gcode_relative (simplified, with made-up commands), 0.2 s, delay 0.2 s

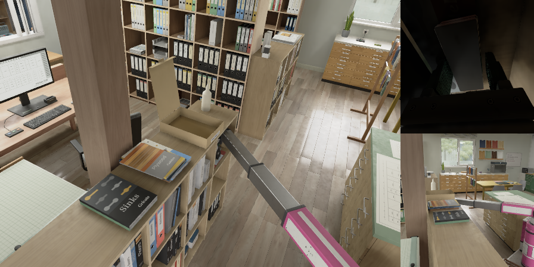R 344 -1135 705, 5 -3 -100, -49 -87 0, 56. Camera 592 426 1891, -7 -82 -56, -100 4 7

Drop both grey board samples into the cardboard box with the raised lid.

G91 G1 X0.5 Y-0.2 Z0.0
